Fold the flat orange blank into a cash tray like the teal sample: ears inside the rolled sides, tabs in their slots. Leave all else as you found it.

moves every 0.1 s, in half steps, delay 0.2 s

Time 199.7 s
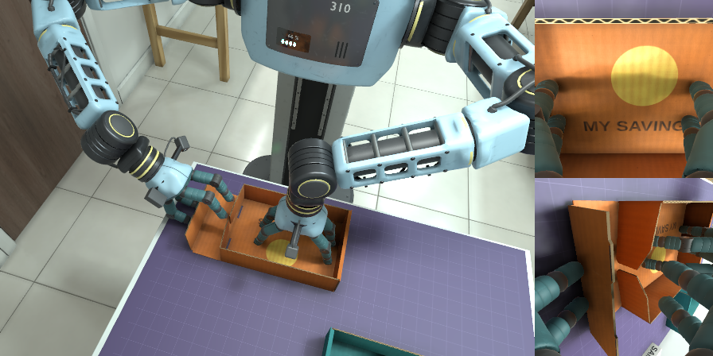C554 R482658346572567480565426482065t519459625i519541625m481541625r481459625e411597422 L521666336500600500404500527112t518566631i519434631m481434631r481566631e593586344

R529458492r500502500
R537458490 Lm500505503
R545462489
R549468488t500502501r500502500
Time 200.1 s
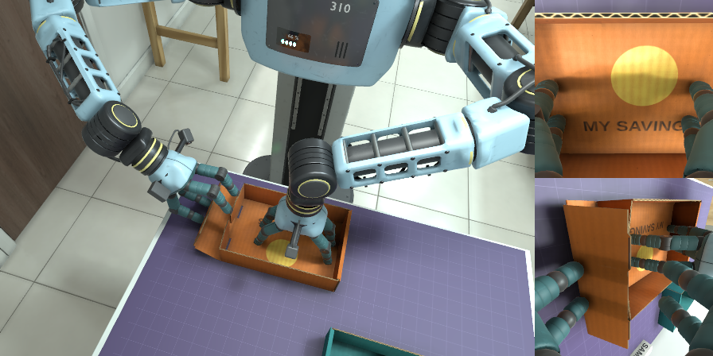C554 R485652346571567480565426482066t519459625i519541625m481541625r481458625e411593421 L521666336500600500404500527112t518566631i519434631m481434631r481566631e593586344

R550476486r500502500
R544484487 Lm500506502
R537490490
R510490498r500499500e505488495
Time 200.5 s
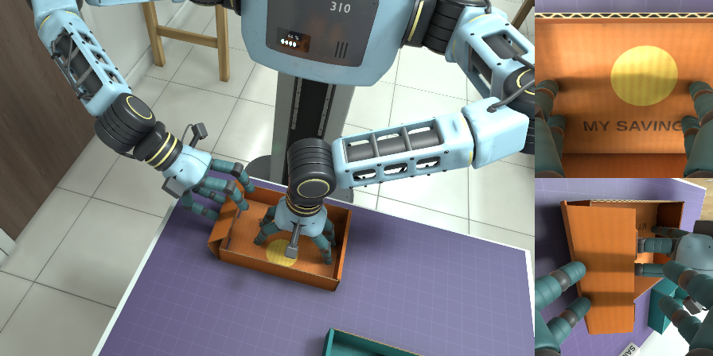C554 R493647344571567481565426482064t519460625i519541625m481541625r481460625e413591417 L521666336500600500404500527112t518566631i519434631m481434631r481566631e593586344

R481488506t500499500i500493492m500492492r500506492e493492518 Lt500499500
R448488515i500486486m500486486r500513486
R425492522
R409506525i500491491m500491491r500509491 Li500506502
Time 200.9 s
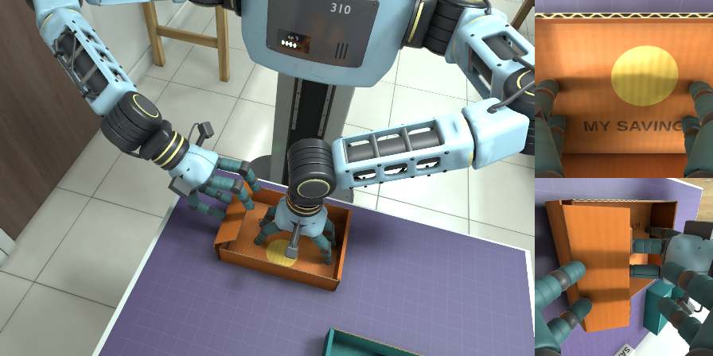C554 R492645344572567480565426482058t519459625i519534619m481533619r481466619e413589417 L521666336500600500404500527112t519566631i519434631m481434631r481566631e593587344

R404522528i500492495m500492495r500508495
R412542527500500502500i500491497m500491497r500509497
R425558522501500506500i500491499m500491499r500510499e490518533 Lr500496502
R450568514504500509500t500501499i500493499m500493499
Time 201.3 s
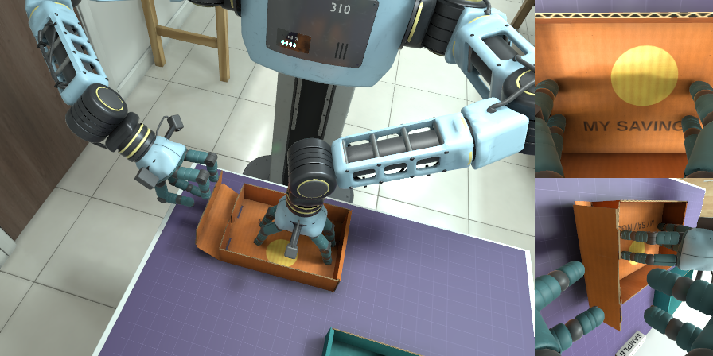C554 R479646347572567480564425482048t519459625i519524610m481524610r481477610e410592425 L521666336500600500404500527112t519566631i519434631m481434631r481566631e593587344

R475570507504498511500t500511496i500493496m500493496r500506496
R500562500504500511500t500504494i500496500m500496500r500504500
R515554495502500512500t500511487i500496501m500496501r500504501
R527538492502500512500t500508489m500497502 Li500506503
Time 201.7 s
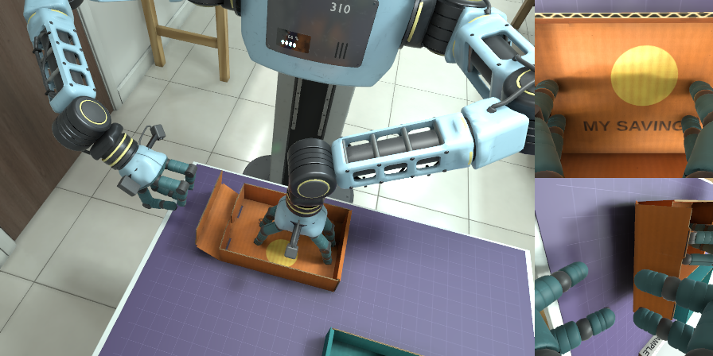C554 R471657350569570481567428482033t519465623i519515608m481515607r481485608e409595429 L521666336500600500404500527112t519566631i519434631m481434631r481566631e593587344

R531524492502500510500t500508491
R525512493t500508496i500499500r500501500
Rt500509498
R506502499t500512499 Lt499500501
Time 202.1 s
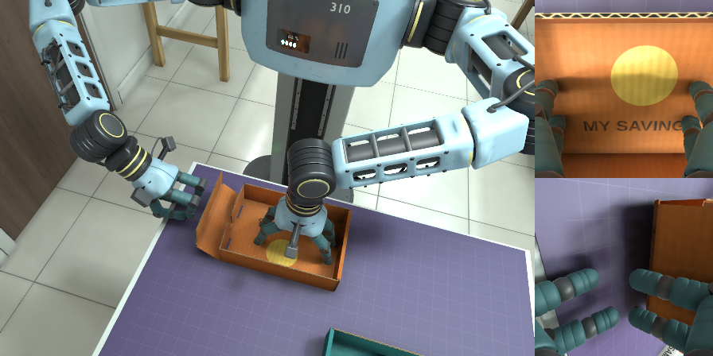C554 R474663349565574482571433481021t519475610i519512609m481511609r481488609e410596424 L521666336500600500404500527112t519566631i519434631m481434631r481566631e593586344

Rt500503497i500494496m500494496r500506496 Li500506502
Rt500506495i500487491m500488491r500513491
Rt500501500i500499499m500499499r500501499
R510500498500500498500t500504500i500498499m500498499r500502499
